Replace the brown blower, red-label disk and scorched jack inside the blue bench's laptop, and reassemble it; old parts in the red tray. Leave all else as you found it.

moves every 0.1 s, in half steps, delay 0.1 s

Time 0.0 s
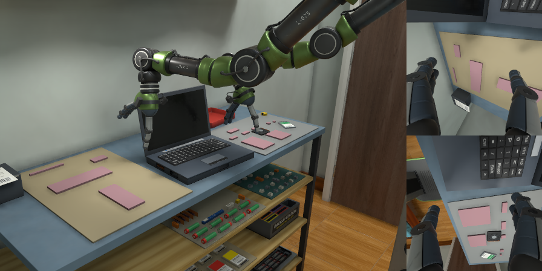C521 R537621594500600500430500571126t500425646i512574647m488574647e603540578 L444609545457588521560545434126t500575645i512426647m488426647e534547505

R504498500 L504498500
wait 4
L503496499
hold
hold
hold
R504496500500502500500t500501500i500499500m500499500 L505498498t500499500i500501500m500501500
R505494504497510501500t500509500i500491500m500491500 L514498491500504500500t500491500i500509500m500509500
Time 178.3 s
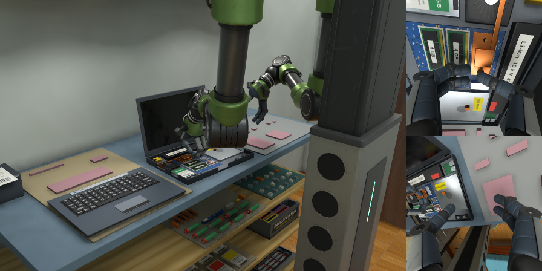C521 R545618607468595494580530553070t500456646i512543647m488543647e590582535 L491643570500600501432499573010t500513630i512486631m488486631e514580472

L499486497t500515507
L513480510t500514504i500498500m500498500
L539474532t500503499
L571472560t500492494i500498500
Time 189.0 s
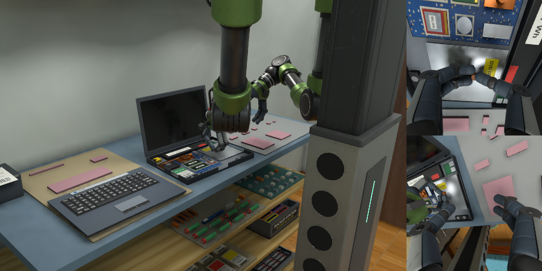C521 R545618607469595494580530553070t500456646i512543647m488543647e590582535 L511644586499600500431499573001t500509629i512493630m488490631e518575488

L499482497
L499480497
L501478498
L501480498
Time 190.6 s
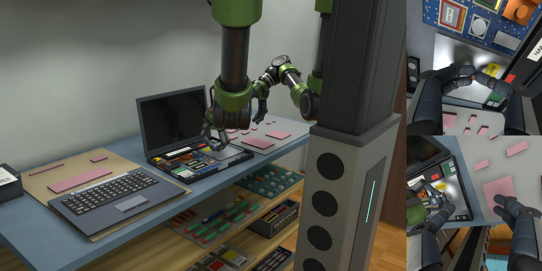C521 R545618607469595494580530553070t500456646i512543647m488543647e590582535 L511643585500600500415500553001t500509629i512493630m488490631e519574490

Lt500499500m500501500
L501500498t500501500i500499500m500499500
Lt500503500i500497500m500498500
Lt500504500i500496500m500496500
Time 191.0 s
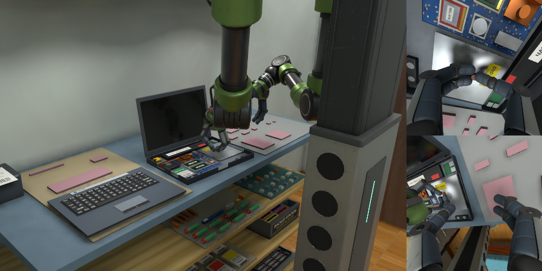C521 R545618607469595494580530553070t500456646i512543647m488543647e590582535 L511644585500600500415500552001t500510629i512493630m488490631e519574491

Lt500505500i500494500m500496500
hold
Lt500502501i500496501
hold
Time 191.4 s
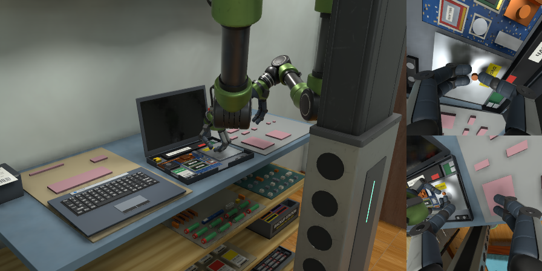C521 R545618607469595494580530553070t500456646i512543647m488543647e590582535 L511644585500600500415500552010t500515629i512488630m488486631e519574491

hold
L499496497
L499494497
L499492497
L501490496
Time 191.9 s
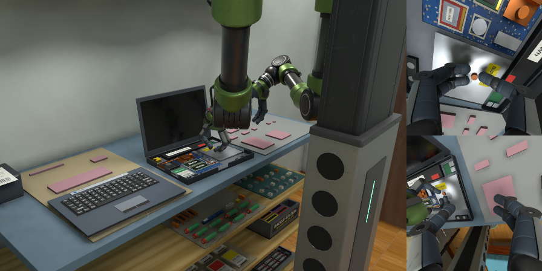C521 R545618607469595494580530553070t500456646i512543647m488543647e590582535 L511643585500600500415500553013t500515630i512486631m488486631e519574491

L501486496
L503482499500502500500t500502500i500498500m500498500
L505480504500516500500
L510480513500532500500
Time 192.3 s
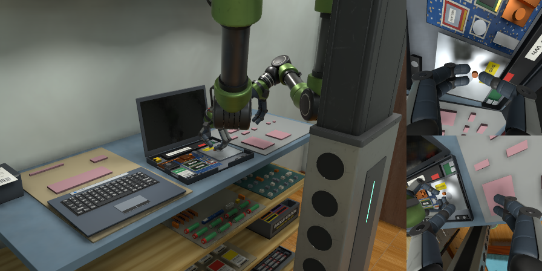C521 R545618607469595494580530553070t500456646i512543647m488543647e590582535 L511642585500600500415500553013t500516630i512485631m488485631e519574490

L513484516500542500500
L514490518500540500500
L509496510500528500500
L505502504
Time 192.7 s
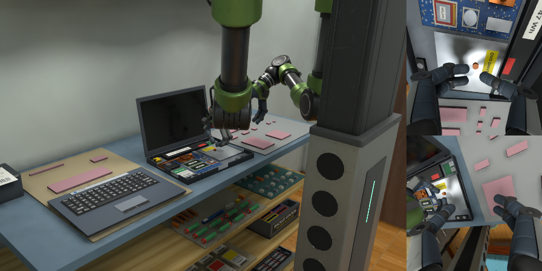C521 R545618607469595494580530553070t500456646i512543647m488543647e590582535 L513639588500600500429500570016t500517630i512484631m488484631e519574490

L503504499
L501504498
hold
hold
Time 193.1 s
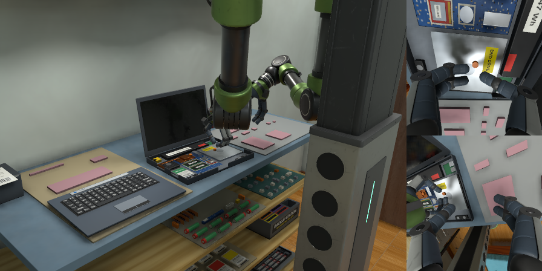C521 R545618607469595494580530553070t500456646i512543647m488543647e590582535 L514640588500600500431501573016t500517630i512484631m488484631e519574490

hold
L488506487t500498499i500502499m500502499
L481512477502500501500t500497499
L479518477t500499499
L489518485t500500501i500501500m500501500
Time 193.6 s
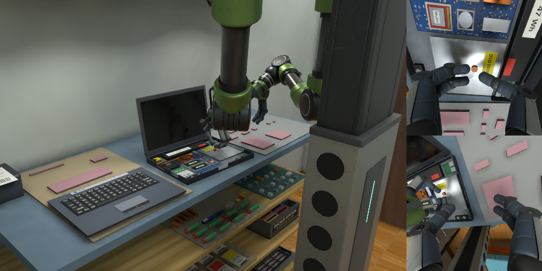C521 R545618607469595494580530553070t500456646i512543647m488543647e590582535 L512641587500600500431500573013t500515629i512485630m488485630e519575489

L496514494
L499510497
hold
L501502498t500500499
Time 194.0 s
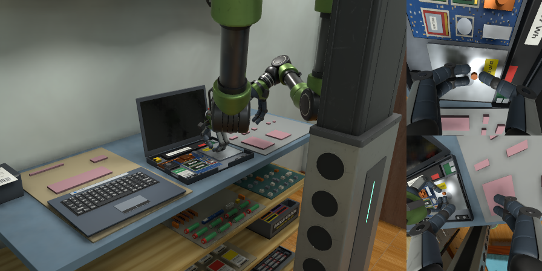C521 R545618607469595494580530553070t500456646i512543647m488543647e590582535 L511644586500600500431500573013t500516630i512486630m488486630e518575487

hold
Lt500495499i500505500m500505500
Lt500495500
Li500505500m500505500
Lt500496500i500505500m500505500
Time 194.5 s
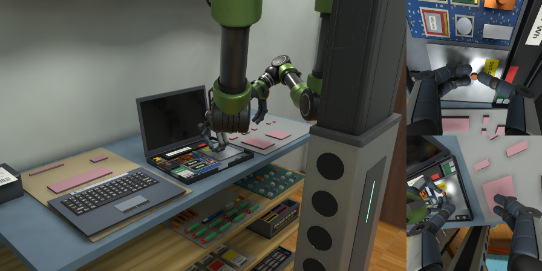C521 R544618607469595494580530553070t500456646i512543647m488543647e590582535 L511644586500600500431500573006t500512629i512489630m488489630e518575487

Lt500499500i500505500m500500501
Li500499500m500501500
Lt500498498i500500499m500502498
Lt500498499
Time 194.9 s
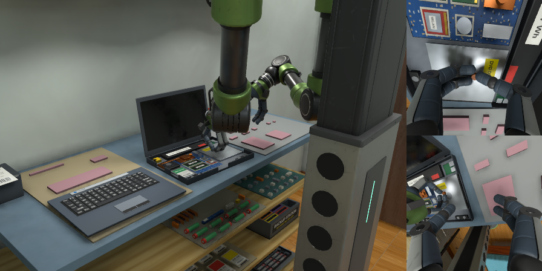C521 R545618607469595494580530553070t500456646i512543647m488543647e590582535 L511644586500600500431500573001t500511629i512494630m488490631e518575487

hold
L499498497
L501494498m500503499
L501490498
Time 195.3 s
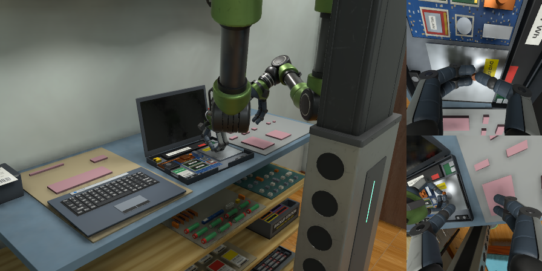C521 R545618607469595494580530553070t500456646i512543647m488543647e590582535 L511644586500600500431500573001t500510629i512493630m488491631e518575487

L501486498
L500482496
L500480496
L499478497
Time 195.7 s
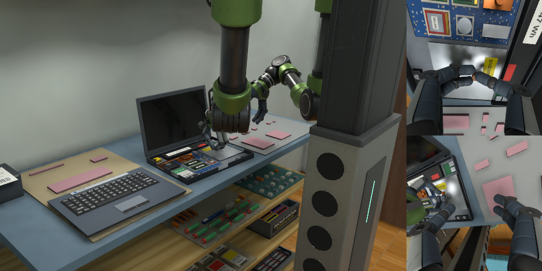C521 R545618607469595494580530553070t500456646i512543647m488543647e590582535 L511642586500600500431500573001t500510629i512493630m488491631e518575487

L501480498
hold
hold
hold
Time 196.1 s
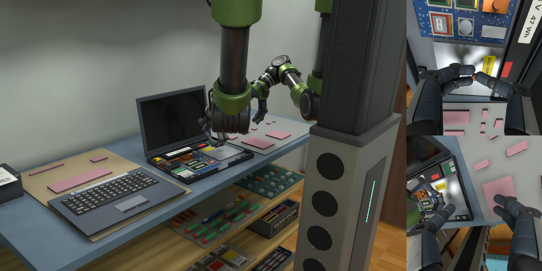C521 R545618607469595494580530553070t500456646i512543647m488543647e590582535 L511639586500600500431500573001t500510629i512493630m488491631e518576487

hold
L477486482
L453476462
L417476433
L393484411
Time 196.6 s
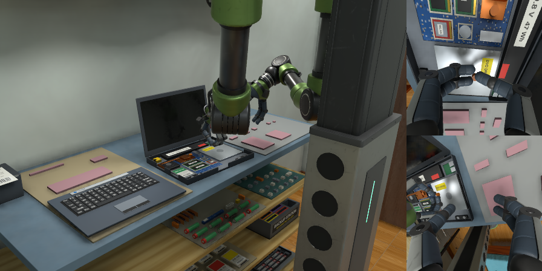C521 R545618607469595494580530553070t500456646i512543647m488543647e590582535 L509638585500600500431500573001t500510629i512493630m488491631e517576484

L377500398
L376510400
L393522417
L418528440
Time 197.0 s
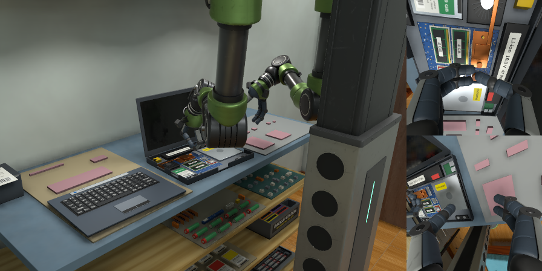C521 R544618607469595494580530553070t500456646i512543647m488543647e590582535 L489636569501600501431500573001t500510629i512493630m488491631e514580471

L451524466
L479516483
L494508493
hold
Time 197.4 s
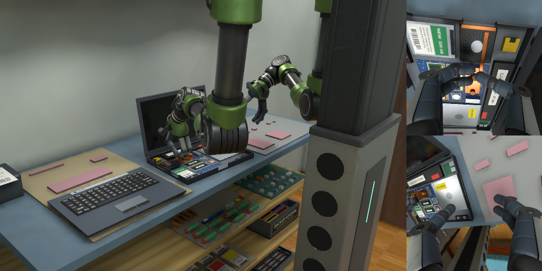C521 R544618607469595494580530553070t500456646i512543647m488543647e590582535 L478640562500600501431500573001t500510629i512493630m488491631e513581465

L501502498
hold
hold
Lt500498498m500501499
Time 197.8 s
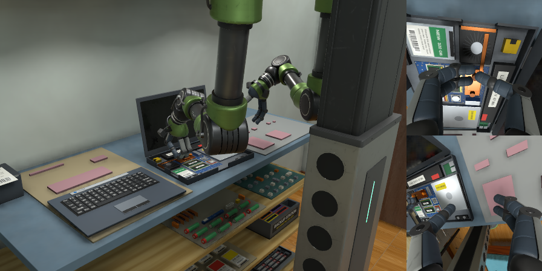C521 R544618607469595494580530553070t500456646i512543647m488543647e590582535 L478641562500600500431500573001t500510629i512493630m488491631e513581465

hold
hold
L501500498
L503502497
